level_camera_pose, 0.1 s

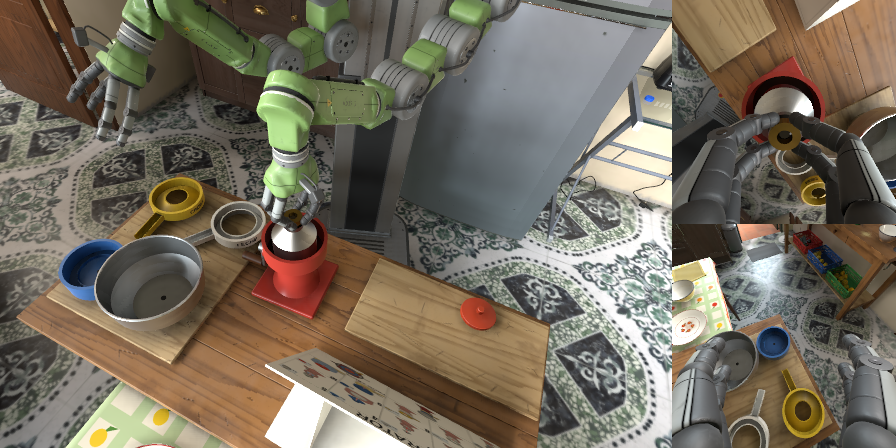R -428 447 623, -53 71 -47, -66 0 75, 126, tips 18 -74 147, 18 74 147, -18 74 147, -18 -74 147. L -52 569 499, 0 100 0, -82 0 -57, 9, tips 20 13 144, 18 -13 145, -18 -15 145, -18 16 146. Base. Camera 807, 4 76 65, 100 -5 0
R393612406447571453434500575126t500500500i500500500m500500500r500500500 L487642375500600500418500443009t500500500i500500500m500500500r500500500 B500500500

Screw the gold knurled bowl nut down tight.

L487642375500600500432500427035t499514503i500487502m500490502r500510501
